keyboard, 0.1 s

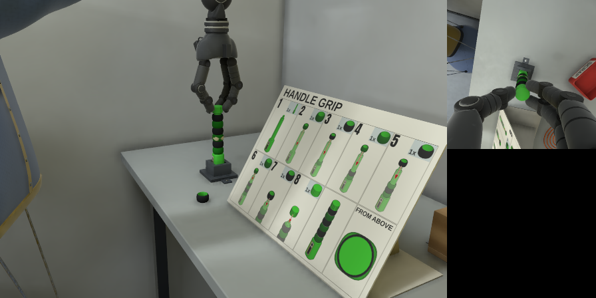R -18 231 1051, -1 100 0, 80 0 61, 16, tips 0 -21 176, 15 17 178, -15 18 178. Camera 431, 0 32 95, 100 0 0

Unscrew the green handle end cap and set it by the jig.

> d1 q6 x16
